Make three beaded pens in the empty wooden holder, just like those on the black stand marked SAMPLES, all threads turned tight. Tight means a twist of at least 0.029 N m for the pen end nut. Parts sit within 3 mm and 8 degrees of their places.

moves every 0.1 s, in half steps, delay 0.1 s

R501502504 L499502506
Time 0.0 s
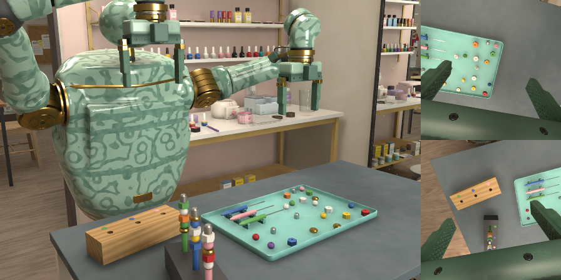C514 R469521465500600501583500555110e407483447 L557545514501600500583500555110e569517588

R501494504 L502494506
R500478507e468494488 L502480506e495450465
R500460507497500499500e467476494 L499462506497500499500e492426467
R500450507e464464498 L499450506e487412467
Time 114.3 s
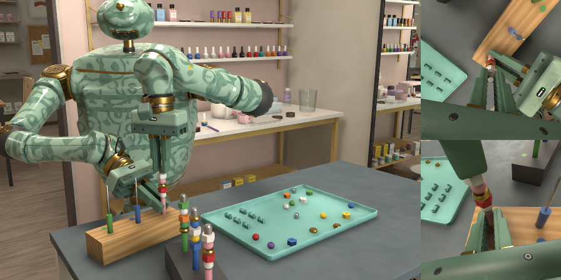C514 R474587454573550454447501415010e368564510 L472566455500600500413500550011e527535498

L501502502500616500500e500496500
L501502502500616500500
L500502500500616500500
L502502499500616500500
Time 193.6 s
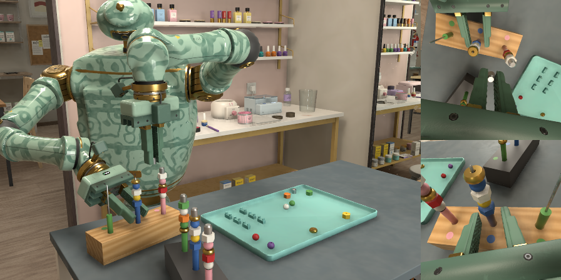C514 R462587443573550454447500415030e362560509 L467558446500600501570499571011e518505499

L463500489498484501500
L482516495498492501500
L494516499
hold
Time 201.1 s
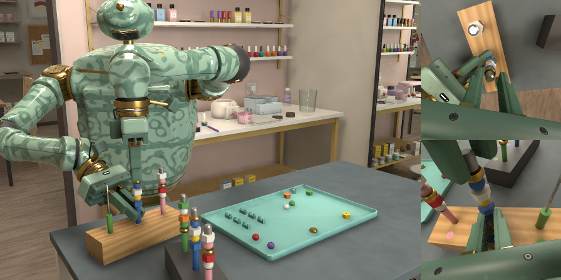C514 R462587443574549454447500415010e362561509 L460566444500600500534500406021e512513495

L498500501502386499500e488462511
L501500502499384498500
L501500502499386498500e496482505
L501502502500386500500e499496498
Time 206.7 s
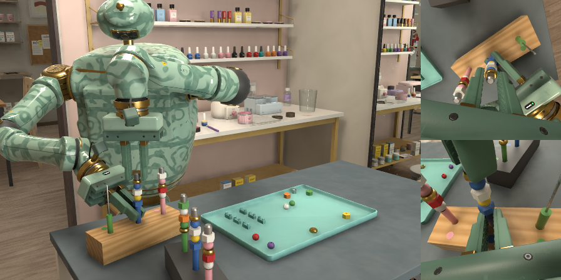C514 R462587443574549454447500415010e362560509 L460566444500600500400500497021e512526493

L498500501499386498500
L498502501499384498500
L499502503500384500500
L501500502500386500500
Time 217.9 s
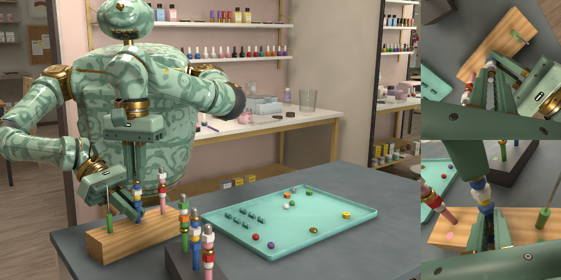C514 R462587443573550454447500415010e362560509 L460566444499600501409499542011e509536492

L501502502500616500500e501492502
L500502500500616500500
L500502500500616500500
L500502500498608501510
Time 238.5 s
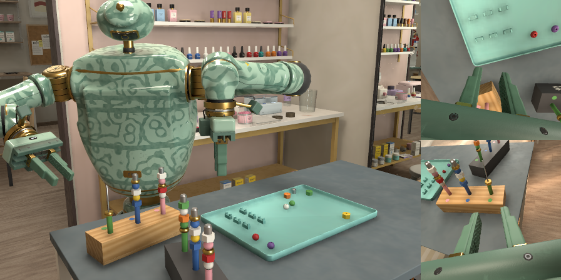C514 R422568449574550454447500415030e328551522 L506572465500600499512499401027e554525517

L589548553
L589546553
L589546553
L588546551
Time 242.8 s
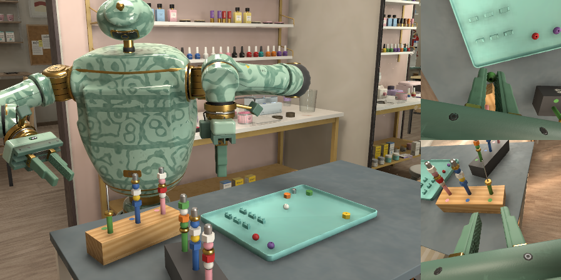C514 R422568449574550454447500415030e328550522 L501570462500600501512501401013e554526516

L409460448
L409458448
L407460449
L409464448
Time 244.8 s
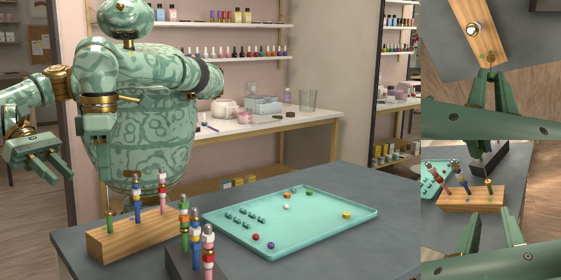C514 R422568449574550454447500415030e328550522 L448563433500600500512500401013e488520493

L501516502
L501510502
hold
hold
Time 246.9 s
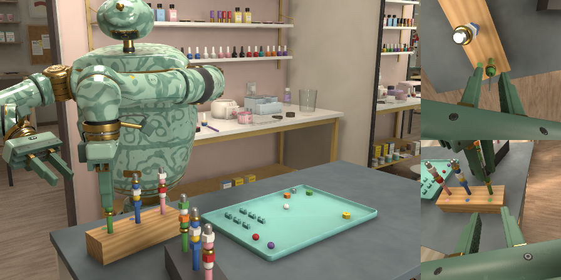C514 R422568449574550454447500415030e328550522 L448573433500600500512500401024e491526492

L532414522500508500500
L556432539500516500500
L579458555501522502500
L590476565501524502504
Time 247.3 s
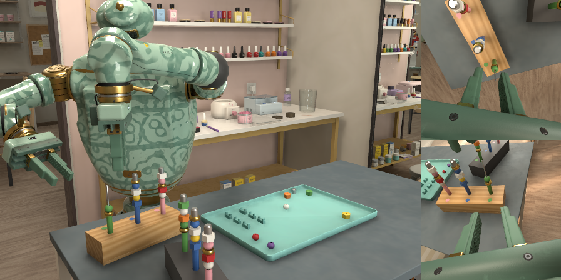C514 R422568449574549454447500415030e328550522 L456557438500600499505499400024e499517493

L595496568502526499500e626490533
L595512568502526499500e615498538
L594530567503526501500
L591542566503526501500
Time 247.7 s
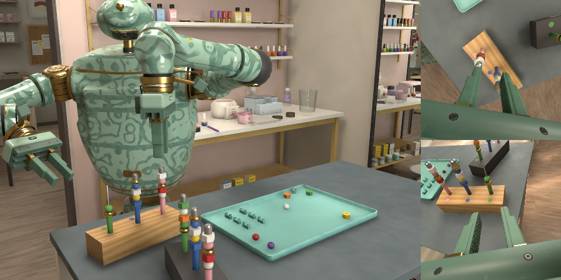C514 R422568449574549454447500415030e328550522 L475556451500600499487499401028e526516499

L590548565502526499500
L587548564502526499500
L588548566503526498500
L590548565504526499500
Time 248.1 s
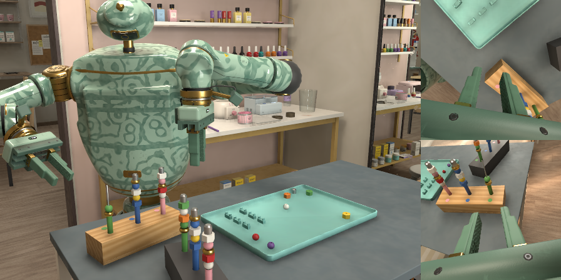C514 R422568449574549454447500415030e327550522 L493565464500600499469499405028e546524510

L590550565503524501500
L587550564502524499500
L588548566502526499500
L588546566502526499500
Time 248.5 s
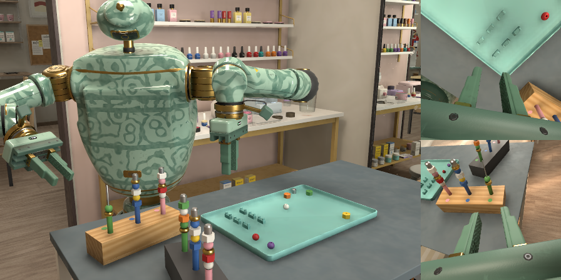C514 R422568449574550454447500415030e327550522 L511575477500600500452500412028e562530526

L589546563502524499500
L587546564502524499500
L587546564500526500500
L587546564500526500500
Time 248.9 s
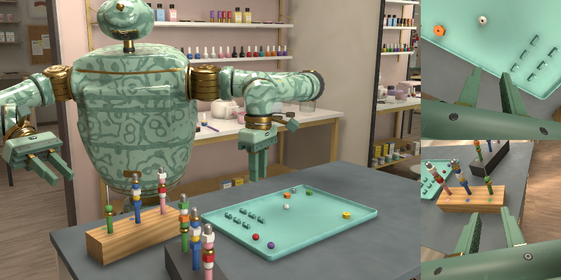C514 R422568449574550454447500415030e327550522 L530584490500600500437500422028e571533547

L584544559500524500500
L576540555502522499500
L554530541502516499500
L535520527500510500500
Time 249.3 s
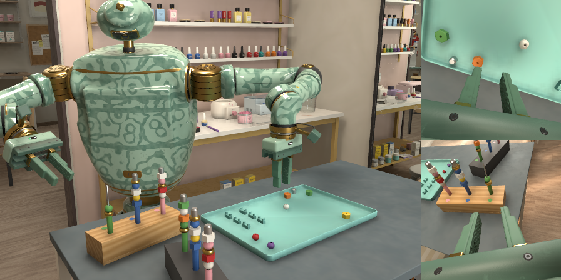C514 R422568449574550454447500415030e327550522 L546593501500600500425500434028e575530566

L518510512
L506504505500502500500
hold
hold
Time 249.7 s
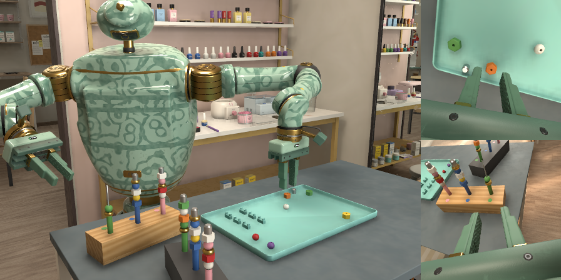C514 R422568449574550454447500415030e327550522 L550594503500600500423500436028e575529571

L500512500
L498520501500502500500
L498528501
L500530500
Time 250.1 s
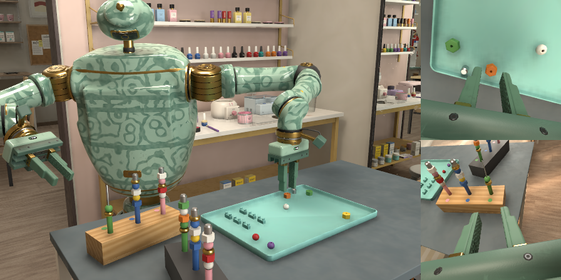C514 R422568449574550454447500415030e327550522 L549597503500600500422500437028e575529571

L500528500
L500522500
hold
hold
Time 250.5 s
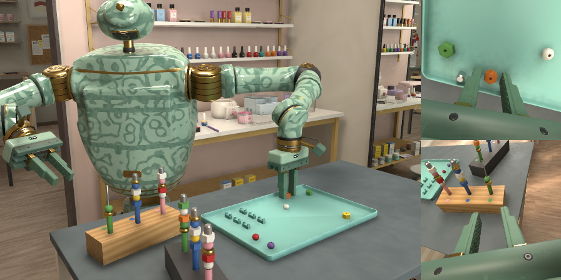C514 R422568449574550454447500415030e327550522 L549602503500600500422500437028e575529570

hold
L498502501500500500472
hold
hold
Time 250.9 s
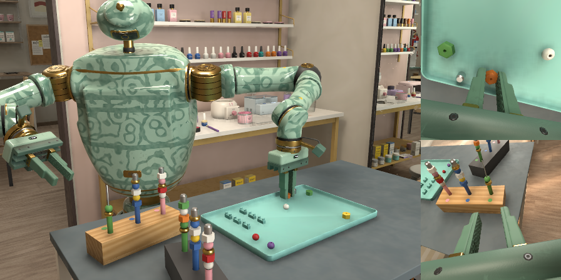C514 R422568449574550454447500415030e327550522 L549602503500600500422500437017e575530570

hold
L501502502
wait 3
L500488500
L496470498
L482456488500494500500
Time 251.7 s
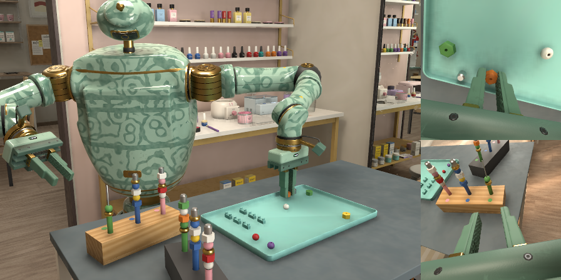C514 R422568449574550454447500415030e327550522 L549600503500600500422500437016e575529570

L464450476500488500500
L443452459502482499500
L426460449502478499500
L416462441500474500500
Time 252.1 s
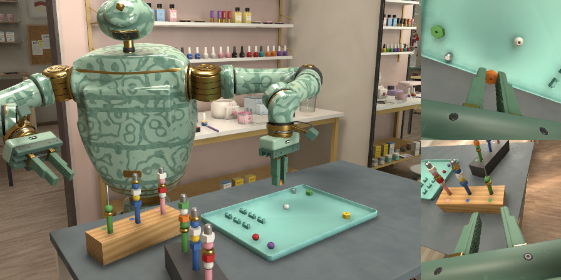C514 R422568449574550454447500415030e327550522 L541589497500600500429500430016e575530564

L415464439498472501500
L415462439498472501500e470504399
L416464441500472500500e463494399
L415462439500472500500
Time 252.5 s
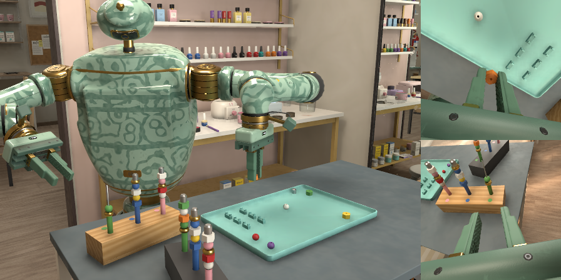C514 R422568449574550454447500415030e328550522 L523581485500600500444500417016e571534544

L416464441500474500500
L416462441498474501500
L417462443497474499500
L415462442498472501500
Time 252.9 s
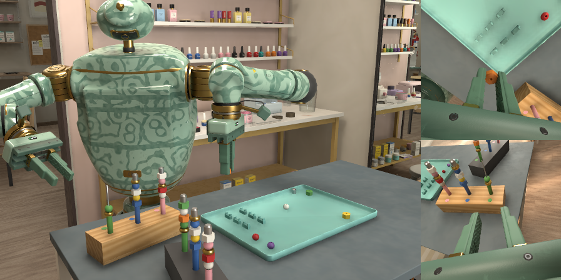C514 R422568449574550454447500415030e328550522 L505573472500600501461501408016e560531524

L415462442500472500500
L416462441498474501500
L416462441498474501500
L416464441498474501500
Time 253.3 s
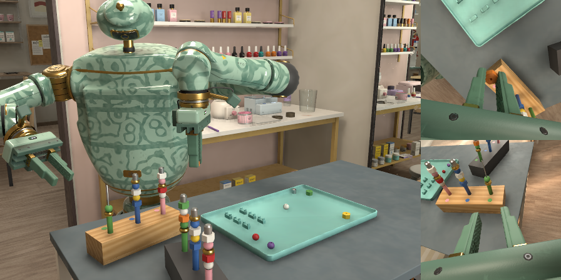C514 R422568449574550454447500415030e328550522 L488564460500600501479501402016e545524508

L413464440497472499500
L416470441497472499500
L413476440498474501500
L411486437498474501500
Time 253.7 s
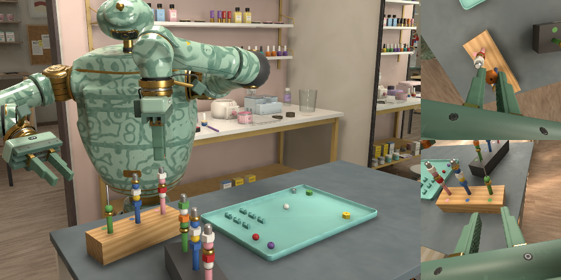C514 R422568449574550454447500415030e328550522 L470557448500600501499501400016e525517498

L411494437497474499500
L420502443497476499500
L431508452498478501500
L457518469498486501500
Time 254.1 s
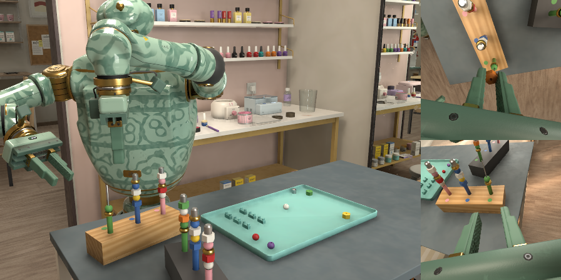C514 R422568449574550454447500415030e328550522 L452555436500600502517501402016e497515493

L480526485497494499500
L495522493497498499500
hold
hold
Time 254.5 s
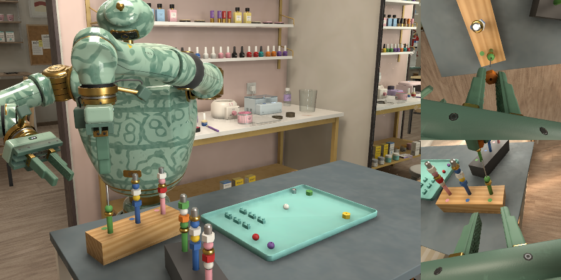C514 R422568449574550454447500415030e328550522 L448558432500600500522500402016e485518494

hold
L502514503
L503526505
L503532505
L502530503
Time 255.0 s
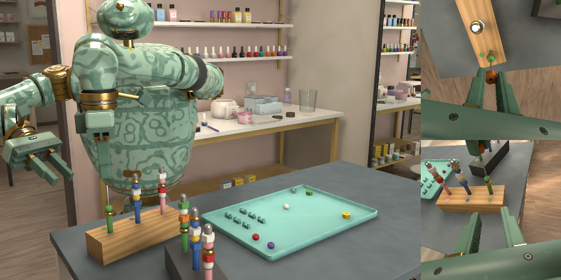C514 R422568449574550454447500415030e328550522 L448562433500600500522500402016e487519493

L501524504
L501516502
hold
L499504503
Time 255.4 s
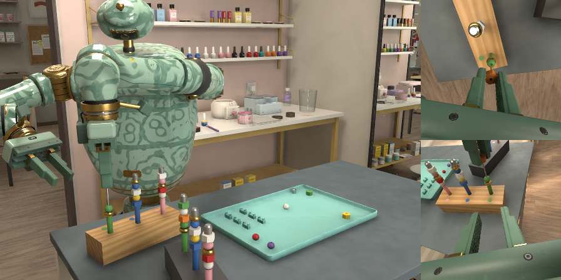C514 R422568449574550454447500415030e328550522 L448566433500600500522500402016e489521492

L499502503
hold
L501504502
L501510502
L501520502
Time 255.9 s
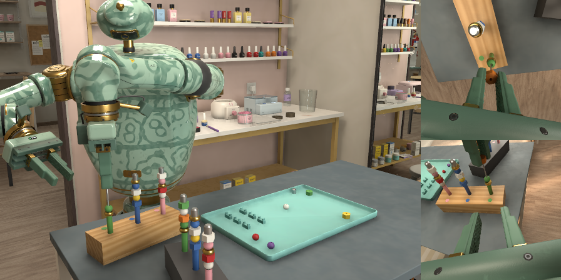C514 R422568449574550454447500415030e328550522 L448566433500600500522500402016e489522492

L500532500
L500540500
L500538500
L500528500498500501510
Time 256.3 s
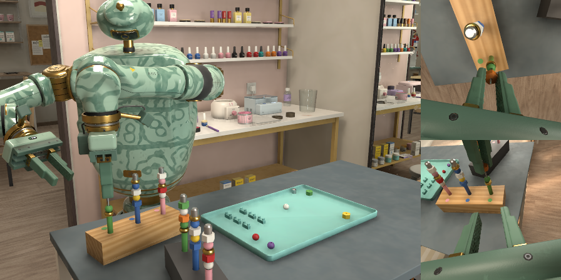C514 R422568449574550454447500415030e328550522 L448572433500600501522500402016e490525492

L501514502
hold
hold
hold
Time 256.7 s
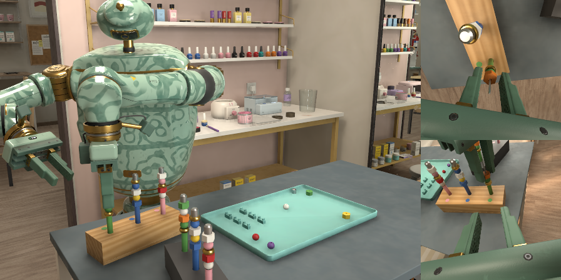C514 R422568449574550454447500415030e328550522 L448575433500600500522500402026e491527492

hold
L500486500
L501466502
L505438504
L517420510
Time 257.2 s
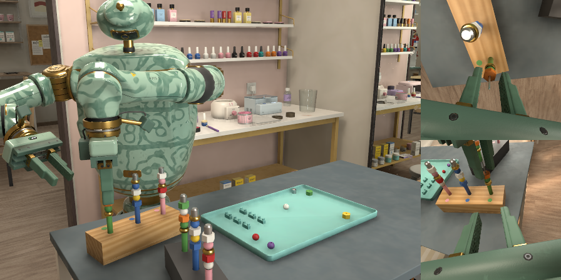C514 R422568449574550454447500415030e328550522 L448572433500600500522500402026e491525492

L543424524e555446506
L570442539e599454510
L590468547e618466517
L598488552e621482524
